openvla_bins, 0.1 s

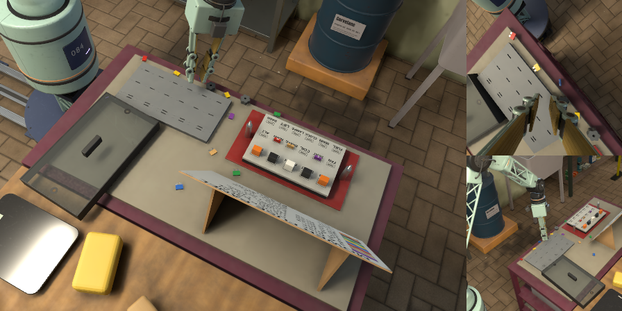R -100 -231 1104, -27 59 76, 92 -9 39, 25. Base. Camera 1800, 8 -49 -87

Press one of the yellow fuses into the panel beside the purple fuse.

120 121 134 125 150 150 36 128 128 128
